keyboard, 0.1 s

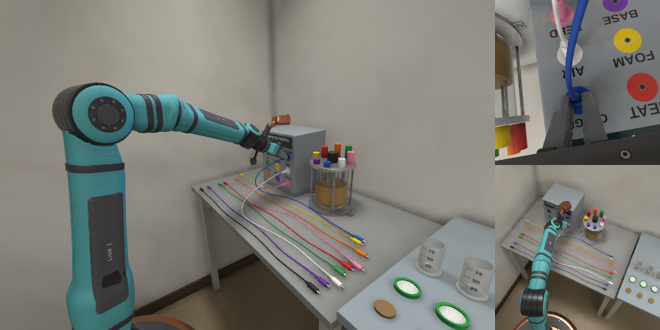R 147 301 1006, 70 56 43, -52 0 85, 12. Base. Camera 1251, -2 31 95, 100 7 0

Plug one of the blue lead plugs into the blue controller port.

> d1 w1 x12
